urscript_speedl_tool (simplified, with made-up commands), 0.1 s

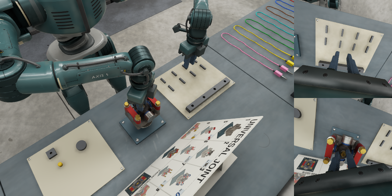R -13 575 355, 0 100 -1, 36 1 93, 20. L 183 602 576, 1 100 0, 80 -1 60, 24. Base. Camera 716, 1 83 55, 100 -1 0

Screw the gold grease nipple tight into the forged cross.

right: speedl(in_tool([0.000, 0.000, 0.000, 0.04, 0.02, -0.08]), a=5)
right: rq_move(232)
left: speedl(in_tool([0.000, 0.000, 0.000, 0.00, 0.00, 0.00]), a=5)
left: rq_move(198)
set_base([0.000, 0.000, 0.00])
